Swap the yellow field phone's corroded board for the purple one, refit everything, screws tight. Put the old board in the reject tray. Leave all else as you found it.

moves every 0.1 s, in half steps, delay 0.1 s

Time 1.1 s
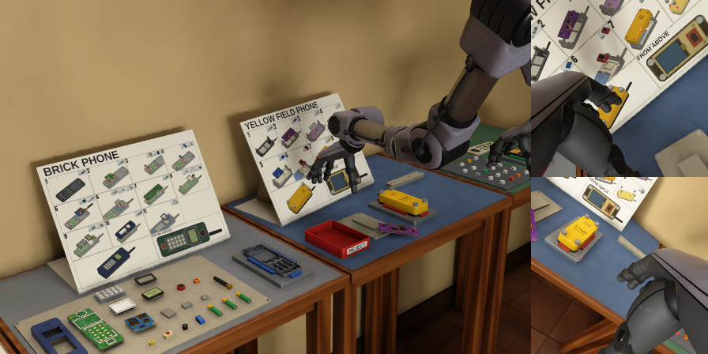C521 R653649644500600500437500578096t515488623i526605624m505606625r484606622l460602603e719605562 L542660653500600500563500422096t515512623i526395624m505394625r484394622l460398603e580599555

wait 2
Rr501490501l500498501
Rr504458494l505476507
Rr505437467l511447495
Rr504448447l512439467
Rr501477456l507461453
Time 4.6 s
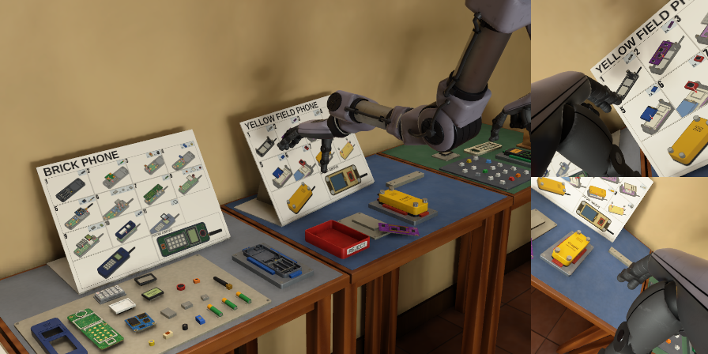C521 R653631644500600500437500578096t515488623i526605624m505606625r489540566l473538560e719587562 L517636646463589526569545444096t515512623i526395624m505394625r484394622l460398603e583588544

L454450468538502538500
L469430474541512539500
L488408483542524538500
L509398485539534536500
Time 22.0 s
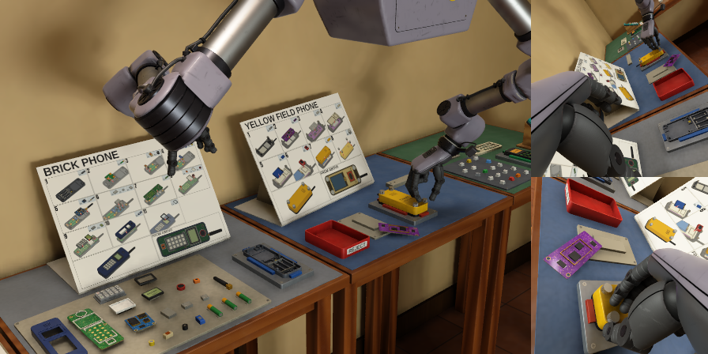C521 R602674660501600499402501519020t515529624i522564626m505564625r489540564l473538557e658571607 L454615585514598511435517426096t515512623i526395624m505394625r484394622l460398603e461563490

R497498499503582501500
R498498501502576499500
R497500499502572499500
R497500499502564499500
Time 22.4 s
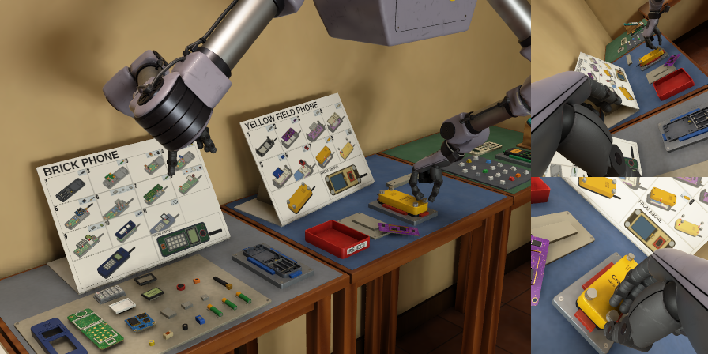C521 R602674660500600498424501565019t515530625i522564626m505564625r489540566l473538559e654574593 L454615585514598511435517426096t515512623i526395624m505394625r484394622l460398603e461563490

R498500501502560499500
R498500501502562499500
R496500500502562499500
R497500499502562499500
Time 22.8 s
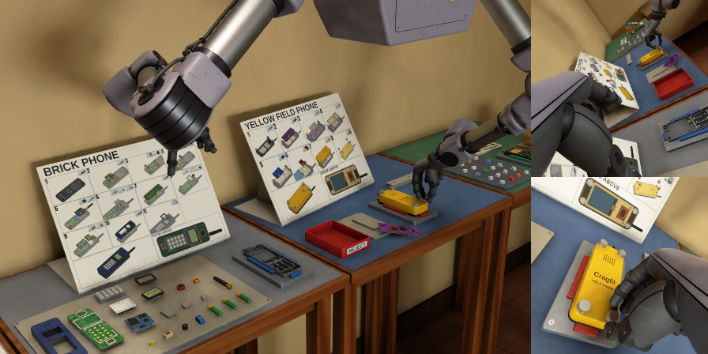C521 R602674660499600499461501592019t515530625i522564626m505564625r489540566l473538559e645577582 L454615585514599511435517426096t515512623i526395624m505394625r484394622l460398603e461563490

R498500501502566499500
R499500503502580499500
R499500503502598499500
R498500501500610500500
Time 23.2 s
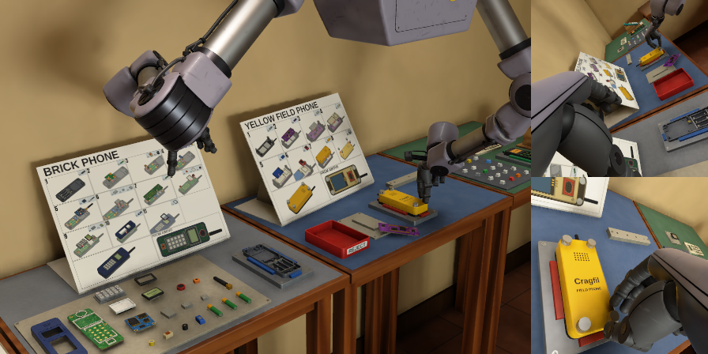C521 R602674660499600500527500596019t515530625i522564626m505564625r489540566l473538559e631583576 L454615585513599511435517426096t515512623i526395624m505394625r484394622l460398603e461563489

R498500501500614500500
R501500502499616498500
R501500502497614499500
R498502501497614499500
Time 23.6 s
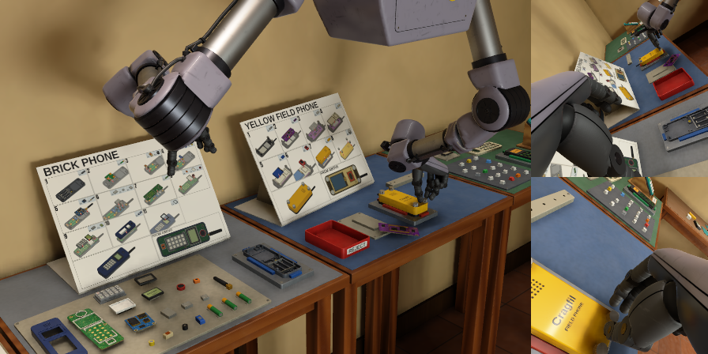C521 R602674660499600501591501542019t515530625i522564626m505564625r489540566l473538559e615592583 L454615585513599511435517426096t515512623i526395624m505394625r484394622l460398603e461563489

R500502500497612499500
R501500502497614499500
R501500502496614500500
R501498502496584500500
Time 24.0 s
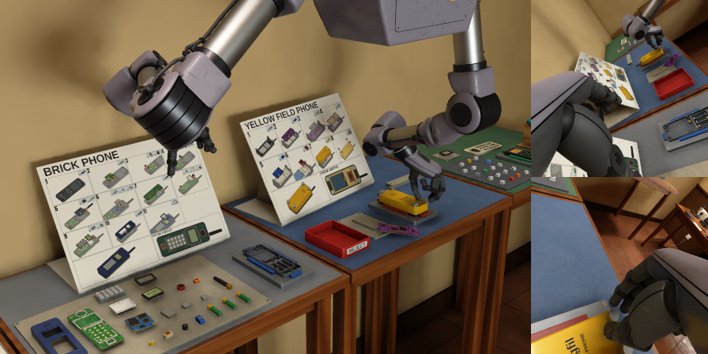C521 R602674660500600501591501459019t515530625i522564626m505564625r489540566l473538559e609596601 L454615585513599511435517426096t515512623i526395624m505394625r484394622l460398603e461563489

R500498500497538499500
R499500498498510501500
hold
R501500502t500501500i500498500
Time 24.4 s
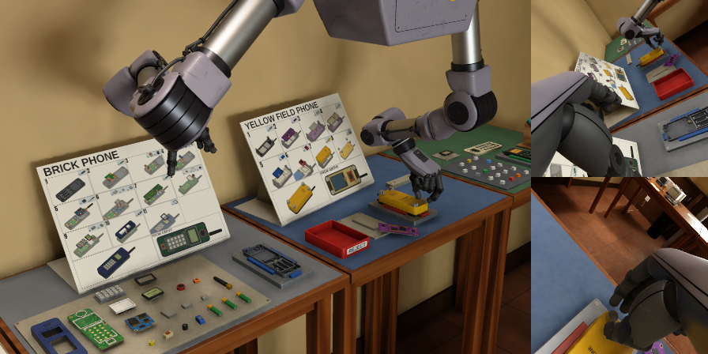C521 R602673660500600500583500444019t515530625i522564626m505564625r489540566l473538559e610597605 L454615585514599511435517426096t515512623i526395624m505394625r484394622l460398603e461563490

R500502500t500504500i500495500m500497501
R500504500t500505500i499493500m500496501
R500504500t500505500i499493500m500495500
R502504499t500505500i499493500m500494500
